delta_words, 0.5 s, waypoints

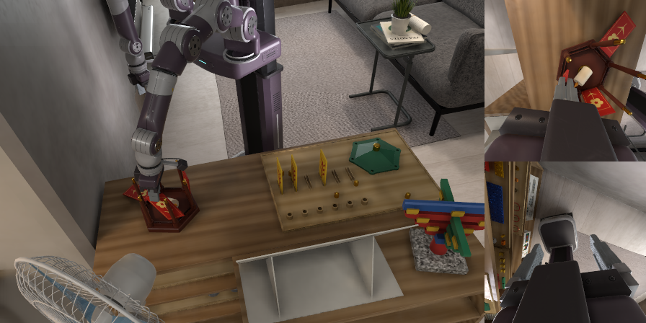R -466 826 1260, -1 100 0, -64 -1 77, 94. L -348 835 732, -17 99 2, 6 0 100, 3. Base. Camera 996, -7 70 71, 100 10 0

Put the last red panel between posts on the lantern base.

R right 0 tipaway 0 L away 5 tipaway 0 close 3 B500500500
